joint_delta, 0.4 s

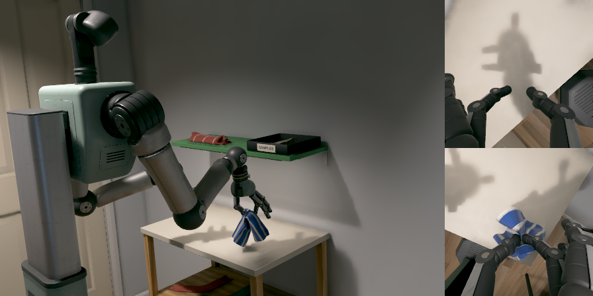R joints 22 0 -25 92 25 -101 55, 594 -99 142, 21 2 -98, 56 -82 11, 0, tips 0 -6 145, 23 78 145, 0 12 147, -23 77 145. L joints 3 7 -14 107 -28 -85 79, 531 147 92, 38 0 -93, -75 -58 -31, 25, tips 0 22 145, 23 -102 129, 0 -20 146, -23 -101 131. Torso joints 846. Base. Camera -576 -1282 701, 66 73 -18, 74 -67 -6

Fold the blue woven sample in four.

R497498522510445513408500t500521488i500500500m500467481r500500500 L500500500500500500500499i500500500m500499500r500497497 B500500500
